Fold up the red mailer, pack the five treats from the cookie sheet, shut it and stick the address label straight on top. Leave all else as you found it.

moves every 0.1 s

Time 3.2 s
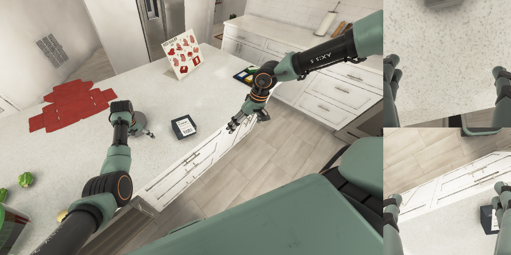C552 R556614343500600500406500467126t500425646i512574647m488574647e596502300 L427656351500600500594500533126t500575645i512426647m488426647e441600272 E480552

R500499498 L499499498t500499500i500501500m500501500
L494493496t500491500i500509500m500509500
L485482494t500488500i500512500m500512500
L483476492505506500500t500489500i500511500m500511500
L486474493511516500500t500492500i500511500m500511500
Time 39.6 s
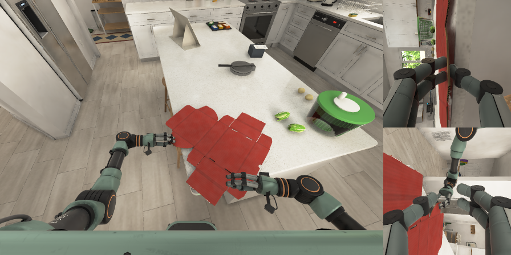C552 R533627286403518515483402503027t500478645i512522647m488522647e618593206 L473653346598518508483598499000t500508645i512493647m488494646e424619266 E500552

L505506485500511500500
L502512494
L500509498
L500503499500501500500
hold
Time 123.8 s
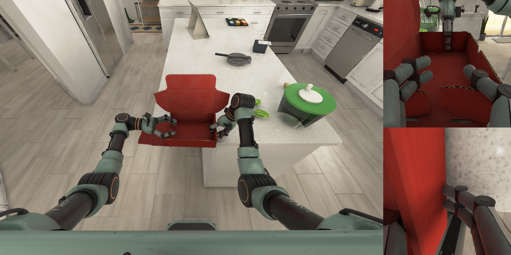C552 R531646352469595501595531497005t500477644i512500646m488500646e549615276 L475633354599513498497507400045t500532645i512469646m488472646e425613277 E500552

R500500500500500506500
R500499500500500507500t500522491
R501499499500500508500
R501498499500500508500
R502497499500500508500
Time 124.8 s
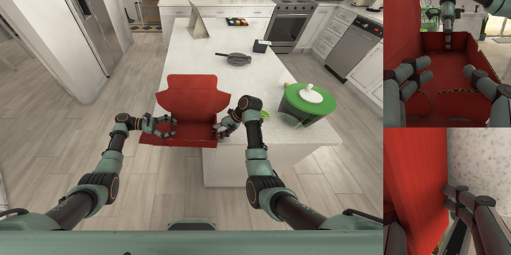C552 R532646352460592501592540496007t500477644i512502646m488501646e556616274 L475633354599513498497507400044t500532645i512469646m488472646e425613277 E500552

R496500500500499492500
R495502500500500491500
R496502499500500494500
hold
hold
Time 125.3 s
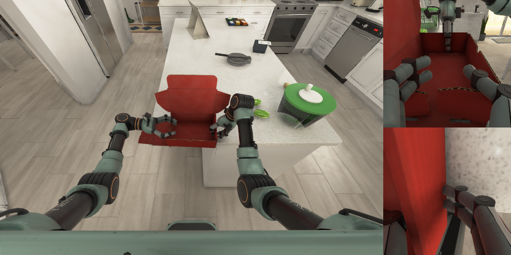C552 R531647352471596502596529497005t500478644i512501646m488500646e549615275 L475633354599513498497507400045t500532645i512469646m488471646e425613277 E500552

hold
R498500499500500498500
R497499499499500496500
R498499499499500499500
R499499499500500503500t500521492
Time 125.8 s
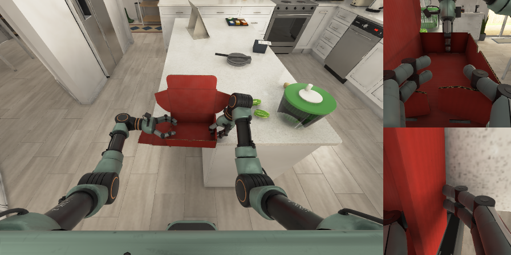C552 R531647352473596501596527496005t500478643i512501646m488500646e547614276 L475633354599513498497507400045t500532645i512469646m488471646e425613277 E500552

R500499499501500506500
R501499500500500507500
R501499500500500507500
R501498500500500507500
R501498499500500507500
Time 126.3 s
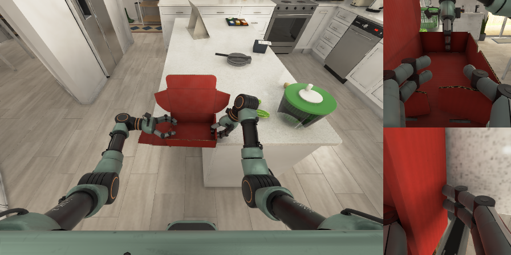C552 R531646352463593501593537496006t500477644i512500646m488500646e553615275 L475633354599513498497507400045t500532645i512469646m488471646e425613277 E500552

R502497499501500507500
R502497499501500508500
R502496499500499509500
R503496500500499510500
R503496500501500509500
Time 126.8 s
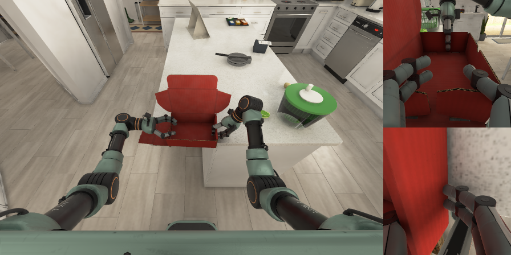C552 R532647352457590501590543496008t500476645i512502646m488501646e557616274 L475633354599513498497507400044t500532645i512469646m488471646e425613277 E500552

R500497500501500503500
R497498500500499496500
R496499500500499492500 L499504498
R495502499500499491500
R496502499500500494500
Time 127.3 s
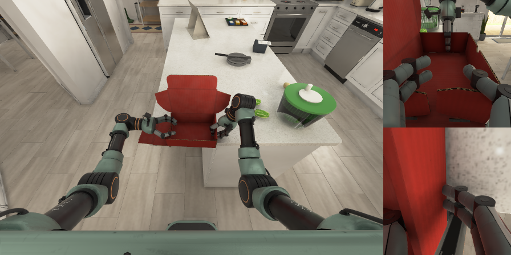C552 R531647352471596501596529497005t500478644i512500646m488499646e550615275 L475633354599513498497507400045t500532645i512469646m488471646e425613277 E500552

hold
hold
hold
R500499500500500500500
hold
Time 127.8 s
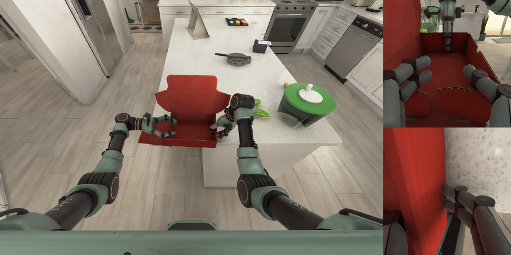C552 R531647352472596502596528496005t500478644i512500645m488499646e549615275 L475633354599513498497507400045t500532645i512469646m488471646e425613277 E500552

hold
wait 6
Rt500511496i500488494m500489494
R499500499t500501500i500499500m500499500
R499500499500499501500t500499500i500501500m500501500
Rt500498500i500503500m500503500
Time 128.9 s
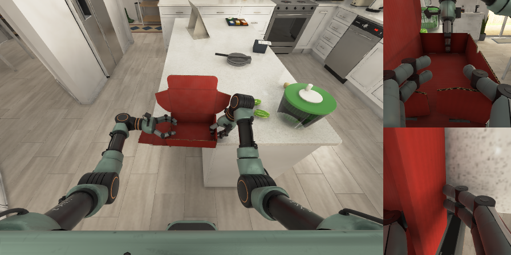C552 R531647352471596501596529497008t500476645i512502647m488501647e549615275 L475633354599513498497507400045t500532645i512469646m488471646e425613277 E500552

Rt500496500i500503499m500503499
R499499499t500492500i500512499m500512499
Rt500490501i500519499m500522500
Rt500494501i500519501m500519501
Rt500500501i500512501
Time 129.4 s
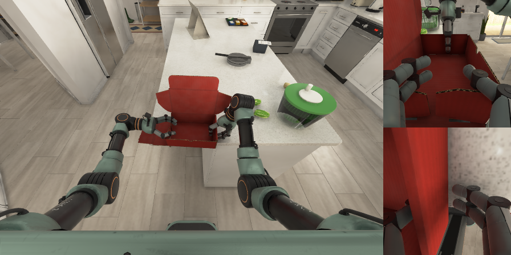C552 R531647352471596501596529497035t500467645i512518646m488519646e549615275 L475633354599513498497506400045t500532645i512469646m488471646e425613277 E500552

Rt500504500
Rt500506500
Rt500507500
hold
hold
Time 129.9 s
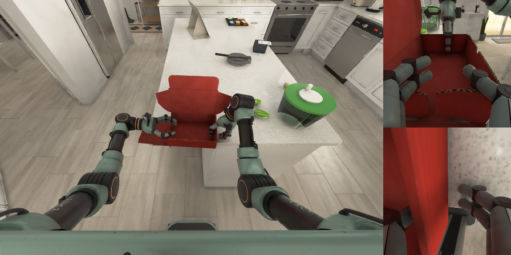C552 R531647352471596501596529497032t500474645i512523646m488523647e549615275 L475633354599513498497506400045t500532645i512469646m488471646e425613277 E500552

hold
hold
R499496501501500503500
R498488504503500509500
R498481506504500514500
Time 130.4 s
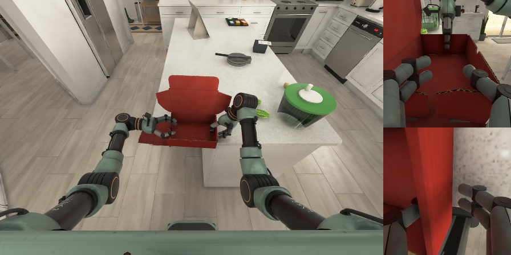C552 R530644353463593504593537498031t500475645i512523646m488524647e551615275 L475633354599513498497506400045t500532645i512469646m488471646e425613277 E500552

R498479507505500515500
R499478505504500512500
R502476502502500506500
R508477500
R516484499
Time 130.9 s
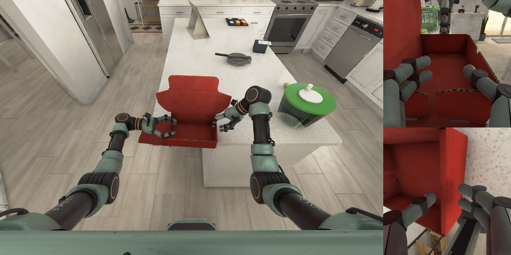C552 R532632355451587508587550500031t500475645i512523646m488524647e560614277 L475633354599513498497506400045t500532645i512469646m488471646e425613277 E500552

R516496499
R509508499
R502516499
R499518500
R500517499
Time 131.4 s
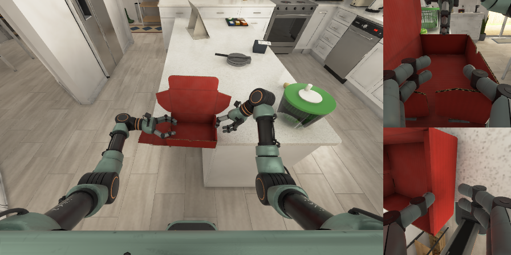C552 R535635356449586509586551501033t500473645i512523646m488524647e564614277 L475634354599513498497506400045t500532645i512469646m488470646e425613278 E500552

R500515499499500499500
Lm500499500
Rt500505501
Rt500507501
R498511499 L499504499
R498507499t500508500 L499504497500499499500
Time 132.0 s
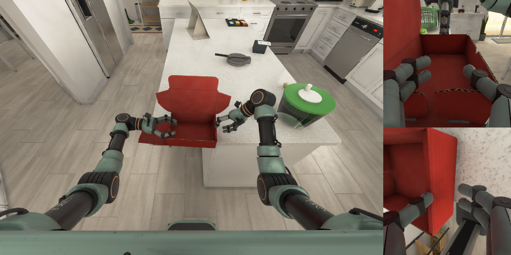C552 R536635356448585509585552501035t500471645i512523646m488524647e565614277 L475634355599513498497506400045t500532645i512469646m488469646e425613279 E500552

R498505499t500508500 L500504496500498499500
Rt500509500 L500505494499498500500
L500505493500498500500
L499504493500497499500
L500504493500497499500
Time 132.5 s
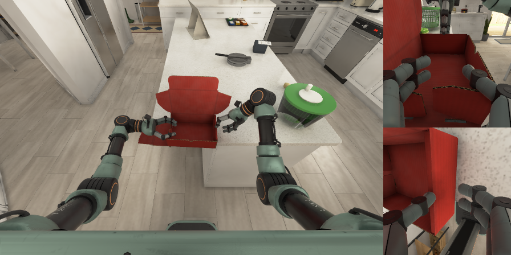C552 R536634355449585509586551501032t500474646i512523646m488524647e565614277 L475634352599513501500506400044t500530645i512469646m488469646e425616273 E500552

Rt500507499 L500504493501497499500
L501504494
hold
hold
hold
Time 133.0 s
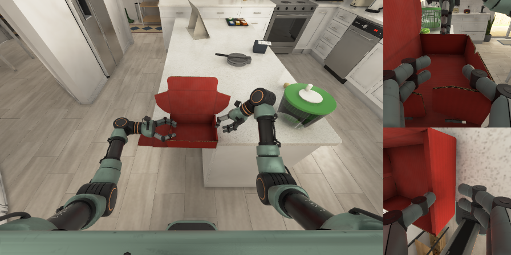C552 R536634355449586509586551501032t500475646i512523646m488524647e565614277 L476634351599513503503506400045t500530645i512469646m488469646e424617270 E500552

R500496499t500499499i500508500m500508500 L501491498i500499500
R500485499499500499500t500496499i500510500m500510500 L497480498500498500500t500503500m500499500
R496481498502499503500t500493499 L477479497500494501500i500498500
R493483496504499506500t500492500m500504500 L455490492499490502500t500502500m500498500
R491485495505499508500t500494500 L447500482498488502500m500499500
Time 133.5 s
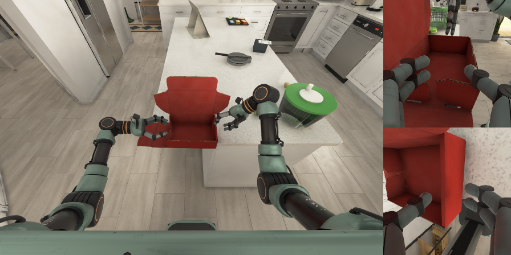C552 R533627354444582510583556503047t500468645i512533646m488533647e565614276 L462628348598517514513504401049t500534645i512468646m488467646e415618262 E500552

R490485497507496508500 L450508472498487502500
R486486500513483504500 L460515465498487502500
R480487502521470501500 L468521459498488502500
R474491502525465499500 L477527457498488502500
R473496502525465499500 L483532458498488502500
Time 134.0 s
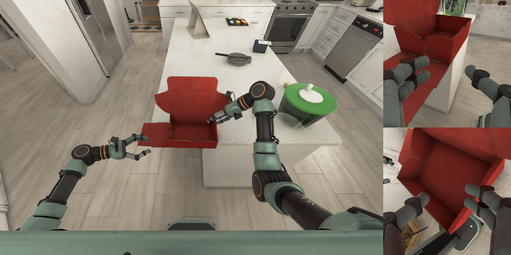C552 R523621355436576509567550555050t500466645i512533646m488533647e561613278 L444639329591522535536501407050t500534645i512467646m488467646e393614232 E500552

R473501501526465499500 L493539464498488502500
R473506501528464500500 L501543471498488502500
R477512500527465500500 L504526485499493501500
R479517501528465501500
R482521501527468501500 L501500500500500500500
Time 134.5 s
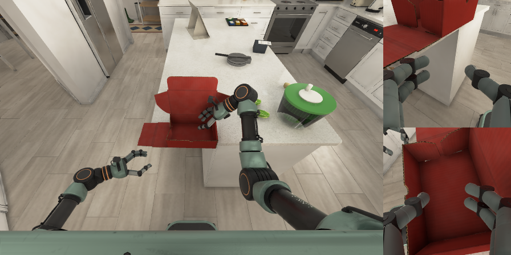C552 R509627356432573503513507599050t500466645i512533646m488533647e551612280 L443653320585525547548500412050t500534645i512467646m488467646e393612217 E500552

R484523500524471501500
R487524499515482501500
R489525499 L501499498
R490526498
R490524499
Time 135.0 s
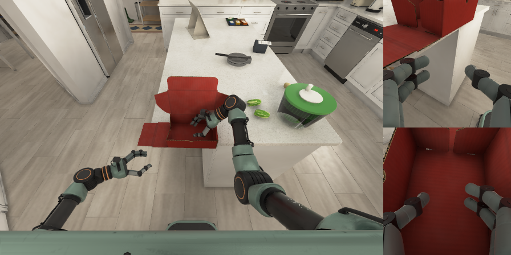C552 R502641356431572501491490599050t500466645i512533646m488533647e547613277 L443653319585525547548500412050t500534645i512467646m488467646e393612217 E500552

R493521499
R498518499
R501516499
R502514499
R502510499
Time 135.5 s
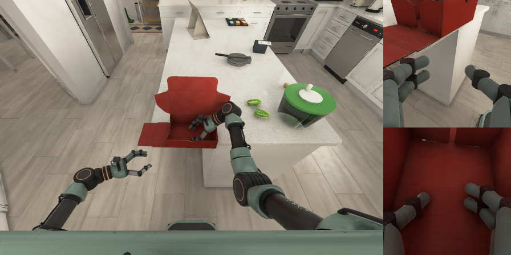C552 R500648357430571502491489599049t500466645i512533646m488532646e546614277 L443653320585525547548500412050t500534645i512467646m488467646e393612218 E500552

hold
Rt500499501m500501501
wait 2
Rm500502501
L501500501
Rt500499501 L502500502
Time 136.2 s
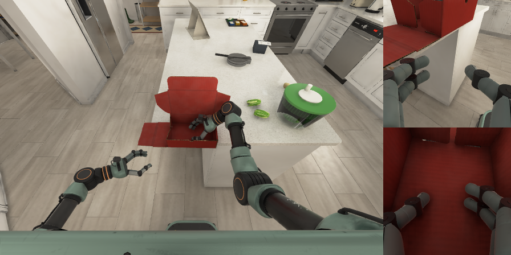C552 R500648357430571502491489599049t500466645i512533646m488532646e546613278 L443653320585525547548500412050t500534645i512467646m488467646e393613218 E500552

hold
Rm500503501
hold
hold
L503513507502500497500
Rm500503502 L505524513504500494500
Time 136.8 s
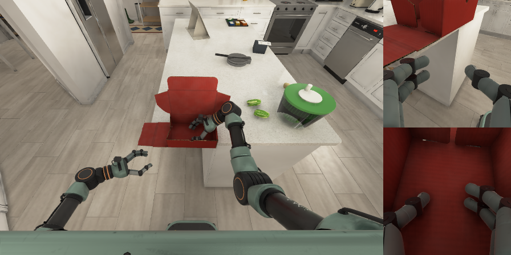C552 R500648358430571502491489599049t500466645i512533646m488532646e546613278 L444655322585523547548500412050t500534645i512467646m488467646e396615220 E500552

R502510499t500498501m500503502 L506518518503500495500
L504506521
Rm500504501 L503500522
Rm500505501 L503498520
L502492513
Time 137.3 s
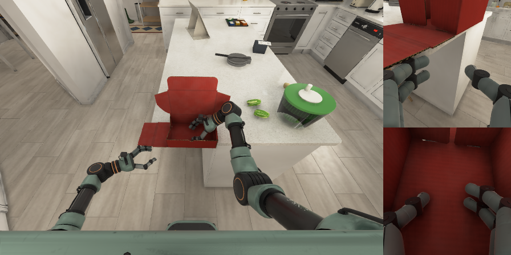C552 R500648357430571502491489599049t500466646i512533646m488532647e546613278 L446659332586517547548500412050t500534645i512467646m488467646e404620231 E500552

L502485506499500501500i500500501
Rm500505501 L502481502
Rm500506501 L502480501499499501500i500500501
L504479501499500502500
L507480501499500503500
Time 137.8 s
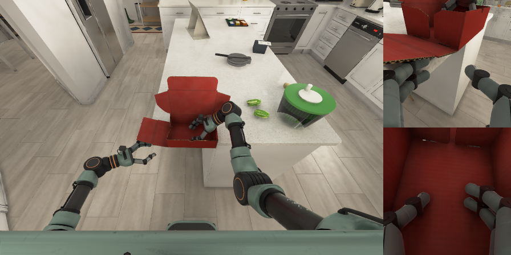C552 R500648357430571502491489599049t500466646i512533646m488532647e546613278 L447650333586520547548500412050t500534645i512467647m488467646e401618229 E500552

L509480500499500503500i500499500
Rm500506501 L510480500498500503500
Rt500497500 L512482500498500503500
L513484501498500504500
L515485501498500504500i500500499
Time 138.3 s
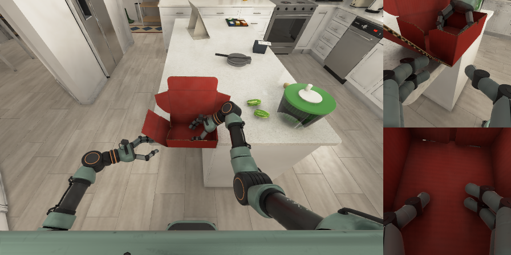C552 R500648357430571502491489599049t500466645i512533646m488532646e546613278 L452640333584527547548500413050t500534645i512466647m488467646e399617227 E500552

Rm500507501 L517485501498500504500
L524485500497501506500
Rm500507502 L525487500497501507500i500501500
Rt500497501m500507502 L504494500498500505500
L479502500498500502500i500502500
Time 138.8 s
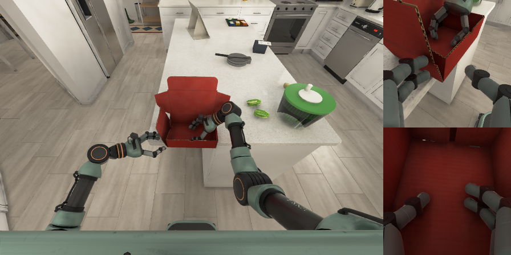C552 R500648357430571502491489599050t500466645i512533646m488532646e545613277 L460634333581537545548501412051t500534645i512466646m488467646e402619228 E500552

Rm500508502 L465506501496499500500
L463506503492498500500i500502500
L466505506482496500500
L468505509473493501500
L468505512470491503500
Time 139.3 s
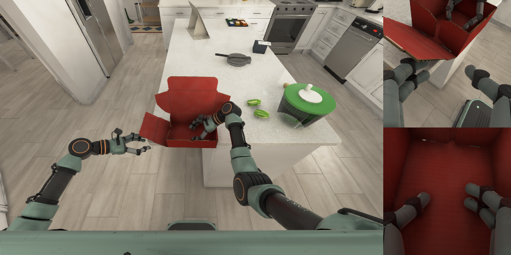C552 R500648357430571502492489599049t500466645i512533646m488532646e546614278 L441637335578549539554478418050t500534645i512468646m488467646e388610234 E500552

Rt500496501 L467505514469489504500i500499500
Rm500509501 L468504517469487505500
L471504520469486506500
L475504525470484506500
Rt500496502m500508502 L480504530472483507500
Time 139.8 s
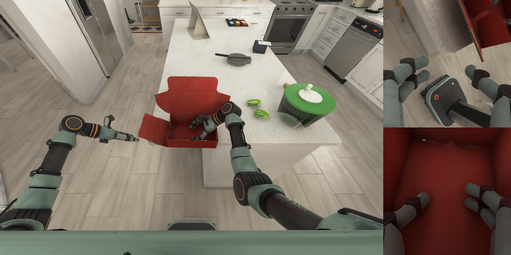C552 R500648357430571502491489599050t500466645i512533646m488534646e546613277 L424641344566572521573447457050t500534645i512467646m488467646e390608253 E500552

L490503534473483509500
L499501534475483510500
L503499521485490507500
R502510498500500499500m500505501 L503499508
hold
